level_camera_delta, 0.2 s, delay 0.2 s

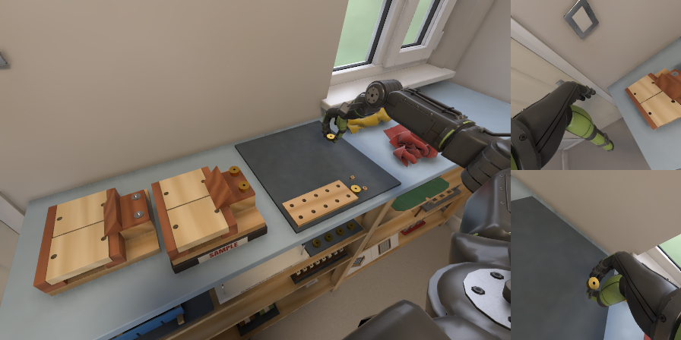R 253 447 638, -1 100 4, -45 -4 89, 20, tips 15 29 124, 23 64 126, 6 63 125, -10 43 56, -22 42 51. L -500 199 177, 1 100 0, 45 0 -89, 96, tips 15 12 123, 21 -106 124, 4 -106 125, -13 -107 122, -28 -104 102. Base. Camera 517, 0 69 73, 100 0 0

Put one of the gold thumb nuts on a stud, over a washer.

R502502501500500500485t501510498i499495499m500495499r500500500l501499501 L503499502500500500500t500499500 B498533479
